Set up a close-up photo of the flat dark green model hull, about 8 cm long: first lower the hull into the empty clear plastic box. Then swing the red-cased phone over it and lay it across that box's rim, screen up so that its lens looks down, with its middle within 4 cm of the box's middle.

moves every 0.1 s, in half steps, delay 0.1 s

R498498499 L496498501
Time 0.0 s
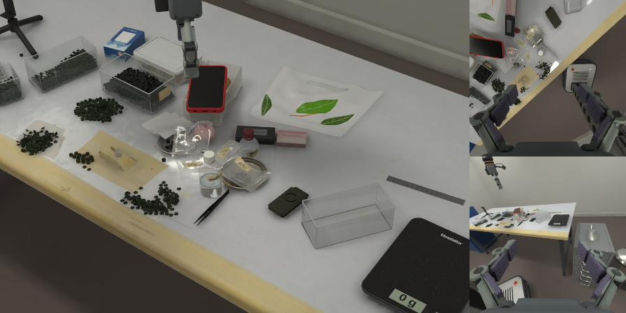C541 R522704338525521595594519471106e434665303 L477685525500600500514500401106e398610534

L499496504501504498500e492542499
L508496503499508496500e490608492
L522496499498516493500
L537498496497524490500
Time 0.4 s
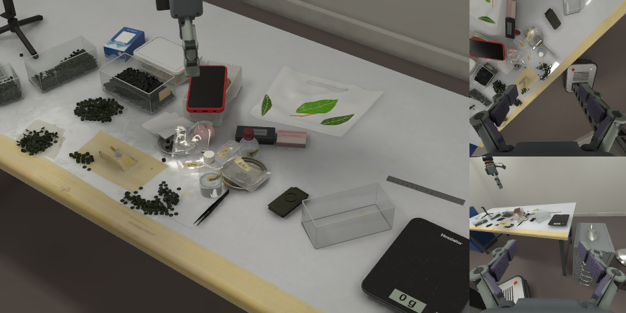C541 R522704338525521595594519471106e434665303 L478685525501600500512500401106e397616534

L551496495496532488500
L563496495495536483500
L570494495496540482500
L572494496496542482500
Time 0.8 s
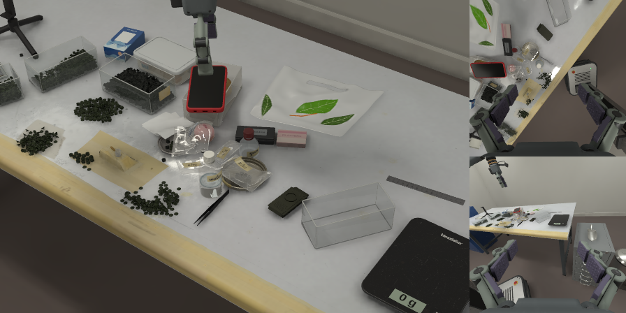C541 R522704338525521595594519471106e434665303 L487684525508600495493496400106e401640528

L570494495496542482500
L572494496496542482500
L572494496496542482500
L572492496497542480500
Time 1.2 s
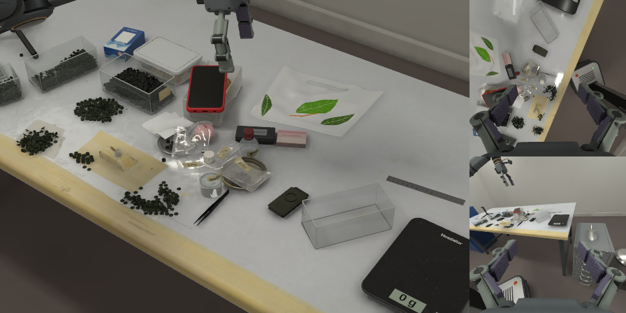C541 R522704338525521595594519471106e434665303 L500683524516598489468494405106e412651521

L572492496497542480500
L572492496497542480500
L567492496496540482500
L561492496498536482500
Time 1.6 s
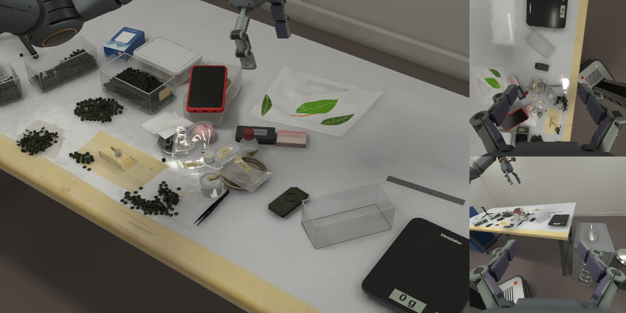C541 R522704338525521595594519471106e434665303 L511683524522596481447496415106e424655515

L550494497499530485500
L537494496498522489500
L522496499498514493500
hold
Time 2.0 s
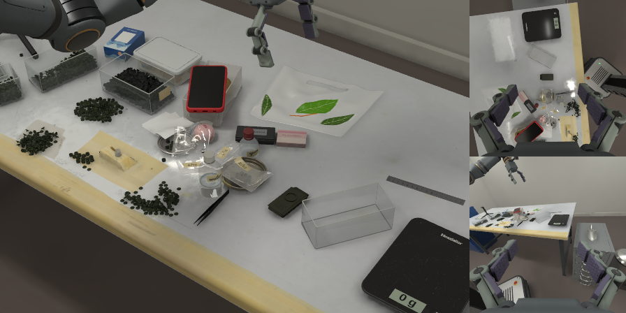C541 R522704338525521595594519471106e434665303 L521682523526593474431499428106e433655511

L500498500
hold
hold
hold
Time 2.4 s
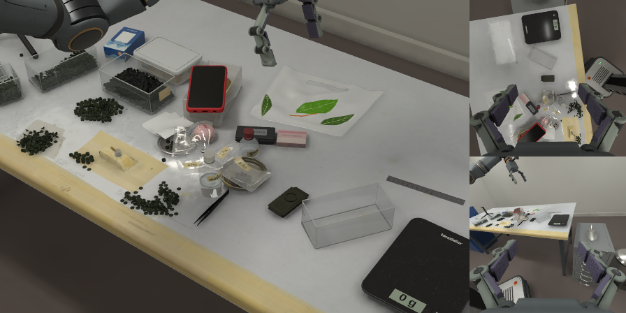C541 R522704338525521595594519471106e434665303 L522682523527593474430500429106e434654510

hold
hold
L496496501
hold
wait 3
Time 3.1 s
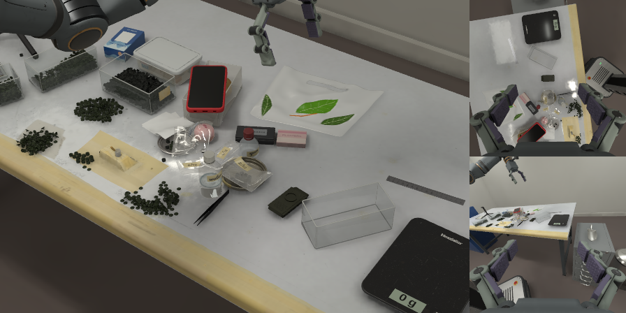C541 R522704338525521595594519471106e434665303 L521681523527593474430500429106e434654510

R497500501 L496500499
R497506501e503510503 L496506499e503508499
R498514499e503518503 L496516499e503518499
R496526499e504530501 L497526501e505528498
R498534499e504538501 L497534501e505538498
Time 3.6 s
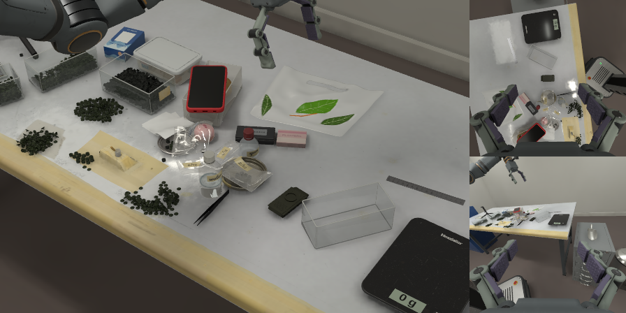C541 R522706338525521595594519471106e434666303 L521683523527593474430500429106e434655510

R498544499e503548503 L498544499e505546498
R498552499e505554504 L498552499e503552497
R498562499e507558509 L498562499e501556496
R497560501e506558508 L498560499e501556496
